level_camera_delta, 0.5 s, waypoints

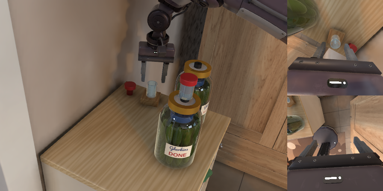R 373 275 997, 0 100 2, 52 -2 86, 110. L 73 514 840, 0 100 0, -100 0 0, 56. Base. Camera 609, 5 57 82, 100 -8 0

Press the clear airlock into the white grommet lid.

R500500500 L500538500500500500460 B500500500
